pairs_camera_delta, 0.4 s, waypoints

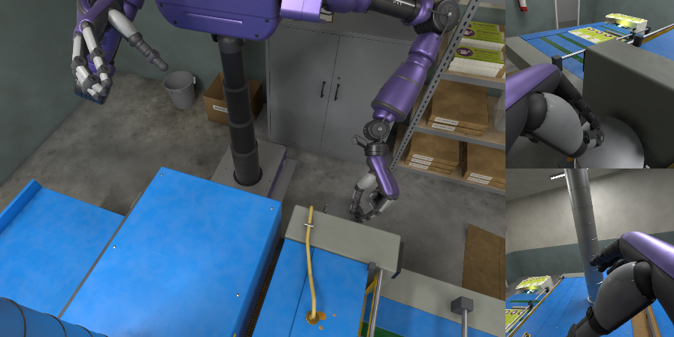R -311 -254 839, 60 79 9, -48 45 -75, 168, tips 26 -19 216, 37 182 218, 7 183 219, -22 184 213, -49 181 180. L 428 179 1271, -45 80 41, -64 -60 48, 8, tips 27 -57 217, 28 -102 220, 12 -79 109, -18 -75 98, -39 -73 89. Camera 2107, -6 -59 -81

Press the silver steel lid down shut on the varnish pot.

R: position x=+0 y=+0 z=+0 rotation rx=-0.1 ry=+0.0 rz=+0.0 thumb thumb_x=+0 thumb_y=+0 thumb_z=+0 | L: position x=+0 y=-2 z=-3 rotation rx=+0.0 ry=+0.0 rz=-0.1 grip=+17 thumb thumb_x=-1 thumb_y=+14 thumb_z=+0 index index_x=-1 index_y=-16 index_z=-1 middle middle_x=+0 middle_y=+3 middle_z=+6 ring ring_x=+0 ring_y=+3 ring_z=+4 little little_x=+1 little_y=+1 little_z=+4
